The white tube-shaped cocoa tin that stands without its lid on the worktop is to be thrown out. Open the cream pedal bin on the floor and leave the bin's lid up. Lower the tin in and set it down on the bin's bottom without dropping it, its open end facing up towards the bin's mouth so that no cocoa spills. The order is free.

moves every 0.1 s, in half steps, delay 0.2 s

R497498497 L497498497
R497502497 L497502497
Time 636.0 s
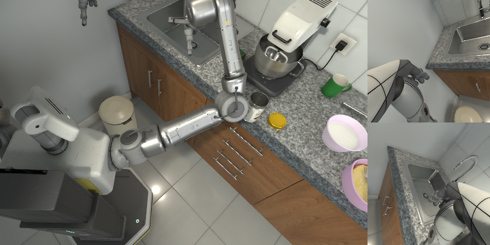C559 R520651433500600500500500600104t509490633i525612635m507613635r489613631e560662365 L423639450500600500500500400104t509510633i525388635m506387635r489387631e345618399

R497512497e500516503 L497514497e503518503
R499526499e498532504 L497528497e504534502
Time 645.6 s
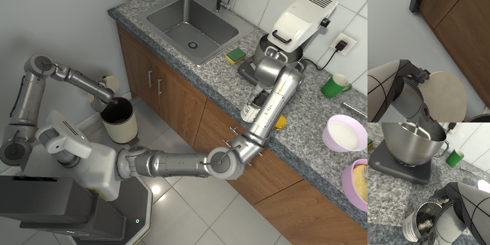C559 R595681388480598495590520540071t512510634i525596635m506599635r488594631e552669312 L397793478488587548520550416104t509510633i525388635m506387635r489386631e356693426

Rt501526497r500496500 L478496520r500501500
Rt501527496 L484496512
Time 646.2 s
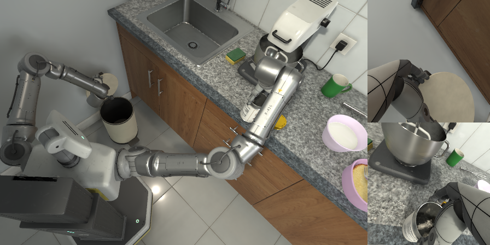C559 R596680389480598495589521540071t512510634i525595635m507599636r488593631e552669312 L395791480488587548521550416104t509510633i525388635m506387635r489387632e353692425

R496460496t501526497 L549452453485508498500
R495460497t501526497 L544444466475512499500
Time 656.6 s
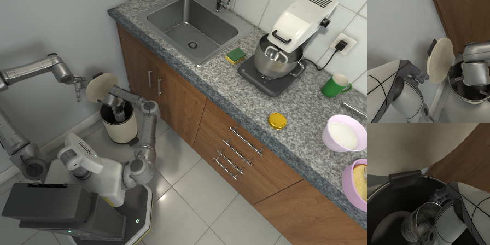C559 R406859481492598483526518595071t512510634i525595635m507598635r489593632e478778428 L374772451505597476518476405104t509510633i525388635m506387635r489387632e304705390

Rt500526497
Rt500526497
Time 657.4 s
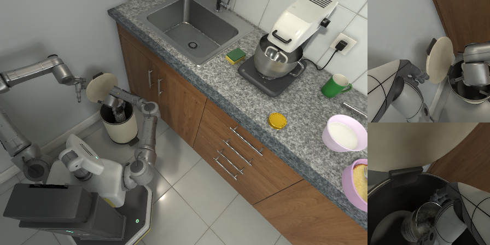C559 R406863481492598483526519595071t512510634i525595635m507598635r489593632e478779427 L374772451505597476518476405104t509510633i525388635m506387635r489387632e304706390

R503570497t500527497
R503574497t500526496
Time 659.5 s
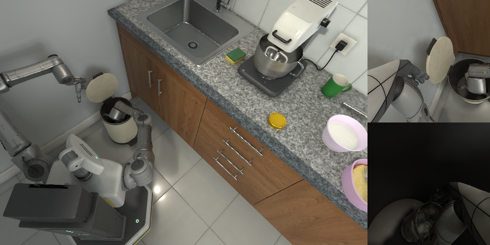C559 R407899480492598483526518595071t512510634i525595635m507598635r489593631e467802421 L374772451505597476518476405104t509510633i525388635m506387635r489387632e304706390

R501500499t500526497
R501504499t500527497
R500506500t500527497
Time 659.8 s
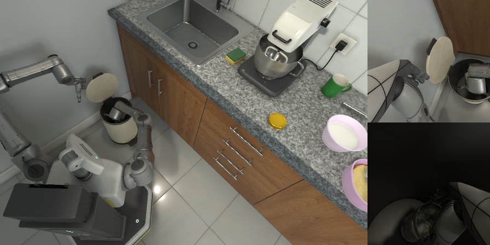C559 R407900480492598483526518595071t512510634i525595635m507598635r489593631e467802421 L374772451505597476518476405104t509510633i525388635m506387635r489387632e304706390

R500506500t500526497
R499504499t500526497
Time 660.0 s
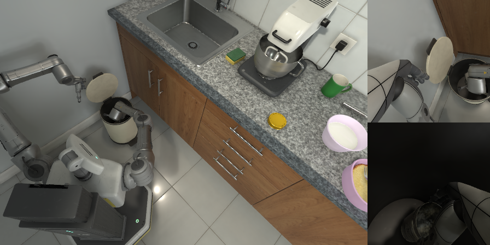C559 R407901480492598483526518595071t512510634i525595635m507598635r489593631e467803421 L374772451505597476518476405104t509510633i525388635m506387635r489387632e304706390

R500504497t500527497
R501506499t500527497
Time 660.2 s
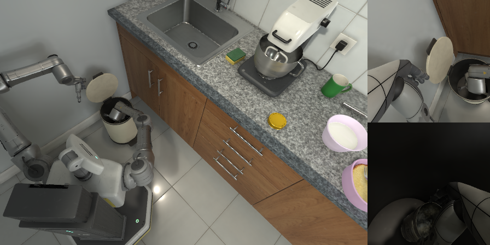C559 R407902480492598483526519595071t512510634i525595635m507598635r489593631e466803420 L374772451505597476518476405104t509510633i525388635m506387635r489387632e304706390

R501506499t500527497
R500504500t500527496
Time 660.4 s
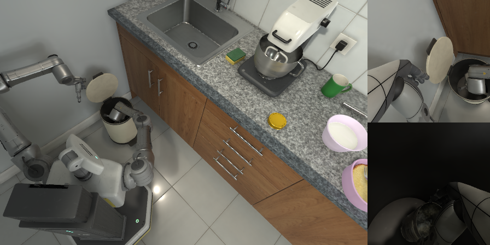C559 R407903480492598483526518595071t512510634i525595635m507598635r489593631e466804420 L374772451505597476518476405104t509510633i525388635m506387635r489387632e304706390

R501508499t500527496
R501496499t500527496
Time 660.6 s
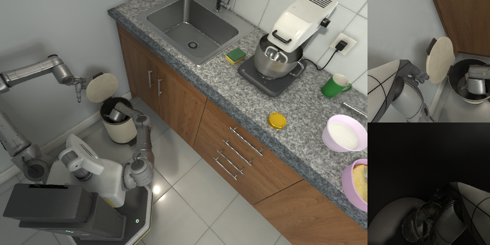C559 R407903480492598483526518595071t512509634i525594635m507598635r489592631e465804420 L374772451505597476518476405104t509510633i525388635m506387635r489387632e304706390

Rt500527496
Rt500527497
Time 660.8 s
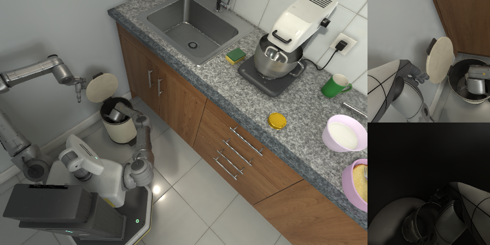C559 R407903480492598483526518595071t512509634i525594635m507598635r489592631e465804420 L374772451505597476518476405104t509510633i525388635m506387635r489387632e304706390

Rt500527497
Rt500527497
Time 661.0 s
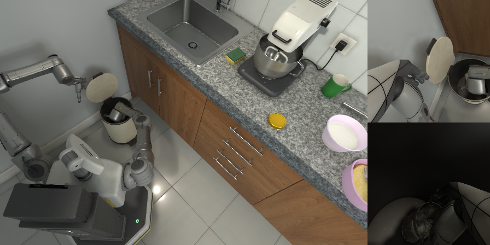C559 R407903480492598483526518595071t512509634i525594635m507598635r489592631e465804420 L374772451505597476518476405104t509510633i525388635m506387635r489387632e304706390

Rt500527497
R501498499t500515499i499491500m500496500r500498500
Rt500501500i500499500m500499500r500499500
Rt500499500i500501500m500501500r500501500
hold
Ri500501500m500501500r500502500
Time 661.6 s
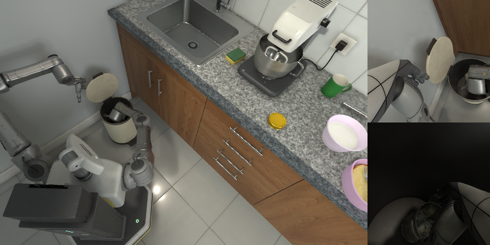C559 R407903480492598483526518595074t511507634i526595635m507599635r489592631e465804420 L374772451505597476518476405104t509510633i525388635m506387635r489387632e304706390

Rt500501500i500501500m500502500r500502500
Rt499497500i500505500m500505500r500505500
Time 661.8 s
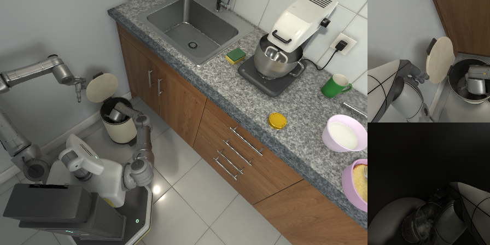C559 R407903480492598483526518595076t511506634i526596635m507600635r489595631e466804420 L374772451505597476518476405104t509510633i525388635m506387635r489387632e304706390

Rt498491500i500508500m500508500r500509500
Rt498487499i499509500m500509500r500511500
Rt499492500m500506500
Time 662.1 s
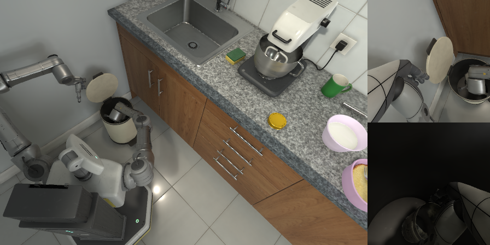C559 R407903480492598483526518595088t510500634i526602635m507606635r489601631e466804420 L374772451505597476518476405104t509510633i525388635m506387635r489387632e304706390

Rt500498500m500502500
Rm500499500
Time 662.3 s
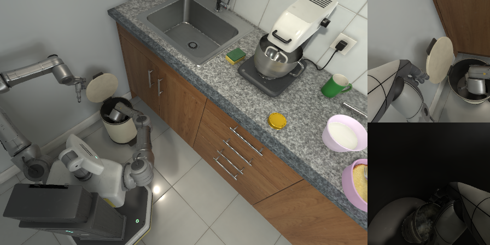C559 R407903480492598483526518595097t510495633i525606635m507609635r489605631e466804420 L374772451505597476518476405104t509510633i525388635m506387635r489387632e304706390

R500490500m500498500
R501476499m500497500
R501458499
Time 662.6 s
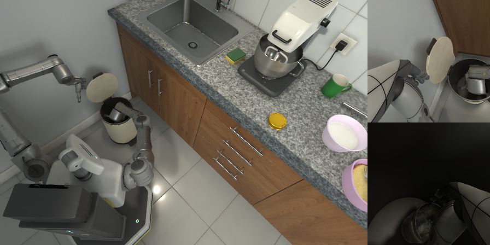C559 R407903480492598483526518595096t510496634i525606635m507609635r489606631e466804420 L374772451505597476518476405104t509510633i525388635m506387635r489387632e304706390

R500438500
R500420500t500498500i500502500m500501500r500502500
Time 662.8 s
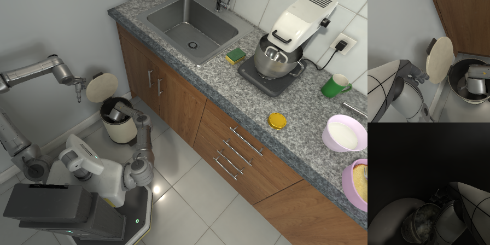C559 R407899480492598483526518595094t510496634i525606635m507607635r489606631e468801421 L374772451505597476518476405104t509510633i525388635m506387635r489387632e304706390

R501404499
R501394499i500501500r500502500
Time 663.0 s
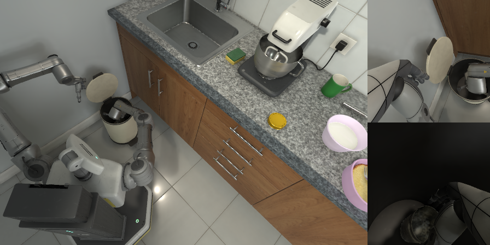C559 R407893480492598484526518595094t510496634i525606635m507606635r489606631e471796424 L374772451505597476518476405104t509510633i525388635m506387635r489387632e304706390

R500390500
R500388500
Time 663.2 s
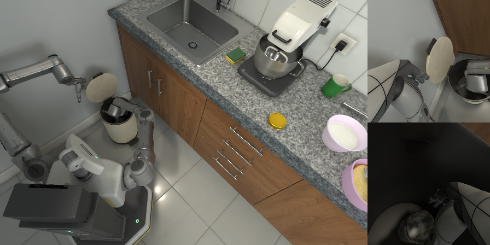C559 R407882480492598484526518595098t509494634i525608635m507607635r489608631e475789426 L374772451505597476518476405104t509510633i525388635m506387635r489387632e304706390

R501388499
R500388497
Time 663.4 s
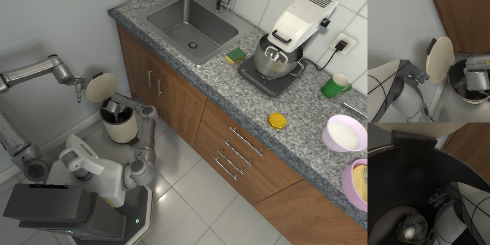C559 R407871480492598484526518595098t509494634i525608635m507608635r489608631e477781427 L374772451505597476518476405104t509510633i525388635m506387635r489387632e304706390

R500388497
R505388493e518446502
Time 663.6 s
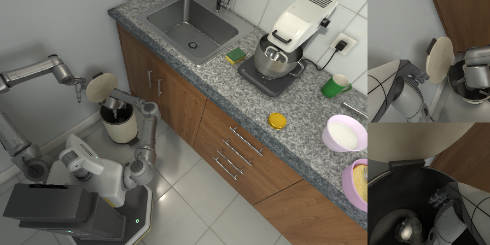C559 R407859480492598484526518595098t509494634i525608635m507608635r489608631e480774428 L374772451505597476518476405104t509510633i525388635m506387635r489387632e304706390

R512390484
R520394471t500497500i500503500m500503500r500503500
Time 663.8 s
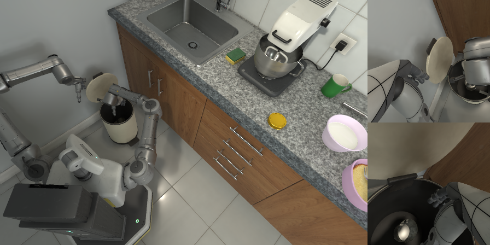C559 R407844479492598484526518595098t509494634i525608635m507608635r489609631e482767428 L374772451505597476518476405104t509510633i525388635m506387635r489387632e304706390

R529400461t499496499i500505499m500505500r500505500
R534408454
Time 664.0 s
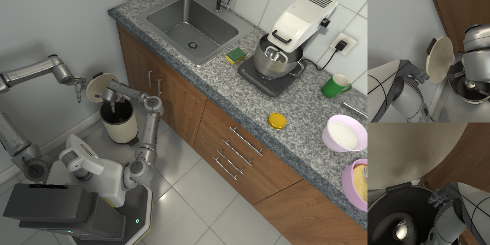C559 R409836478492598484526518595098t509494634i525608635m507608635r489609631e486761428 L374772451505597476518476405104t509510633i525388635m506387635r489387632e304706390

R532414452i500501500
R528428459t500499500
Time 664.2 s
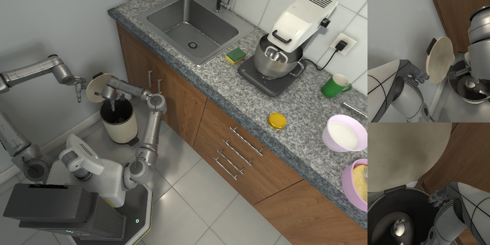C559 R412825473492598484526518595104t509491633i525612635m507611635r489612631e492754427 L374772451505597476518476405104t509510633i525388635m506387635r489387632e304706390

R522448470
R514470482
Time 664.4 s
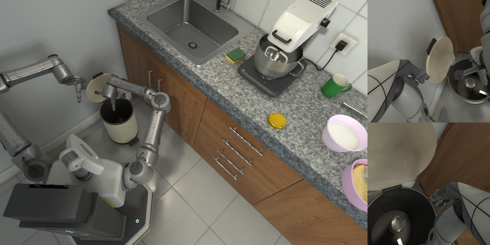C559 R415817468492598484526518595104t509490633i525613635m507612635r489613631e496749425 L374772451505597476518476405104t509510633i525388635m506387635r489387632e304706390

R506488492
hold
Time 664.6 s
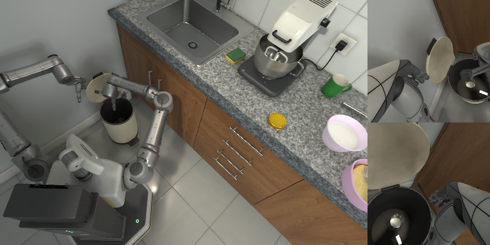C559 R417812465492598484526518595104t509490633i525612635m507612635r489613631e498747424 L374772451505597476518476405104t509510633i525388635m506387635r489387632e304706390

hold
hold
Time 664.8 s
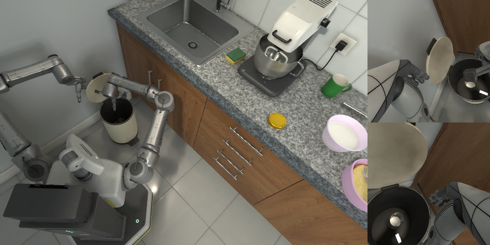C559 R417811465492598483526518595104t509490633i525612635m507612635r489613631e498747424 L374772451505597476518476405104t509510633i525388635m506387635r489387632e304706390

hold
hold
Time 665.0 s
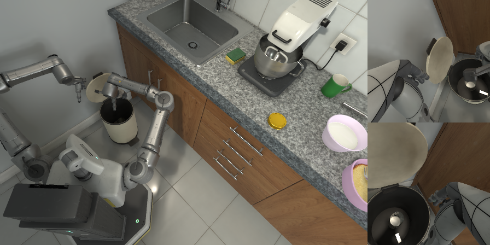C559 R418811465492598483526518595104t509490633i525612635m507612635r489613631e498747424 L374772451505597476518476405104t509510633i525388635m506387635r489387632e304706390

hold
hold
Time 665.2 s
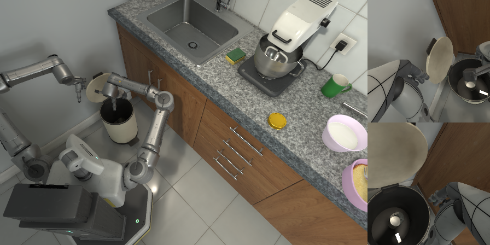C559 R418811465492598483526518595104t509490633i525612635m507612635r489613631e498747424 L374772451505597476518476405104t509510633i525388635m506387635r489387632e304706390

hold
R500498497
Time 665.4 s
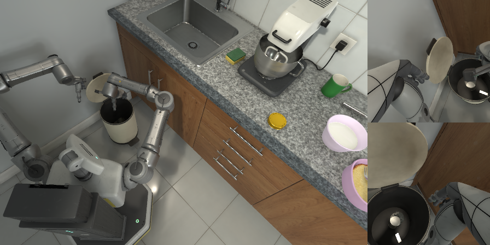C559 R418811465492598483526518595104t509490633i525612635m507612635r489613631e498747424 L374772451505597476518476405104t509510633i525388635m506387635r489387632e304706390

hold
hold
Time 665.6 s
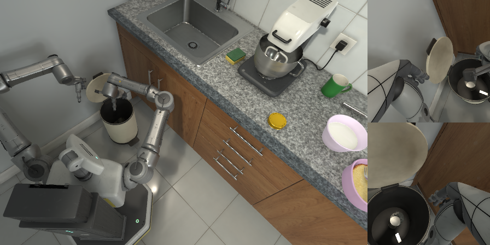C559 R418811465492598483526518595104t509490633i525612635m507612635r489613631e498747424 L374772451505597476518476405104t509510633i525388635m506387635r489387632e304706390

done
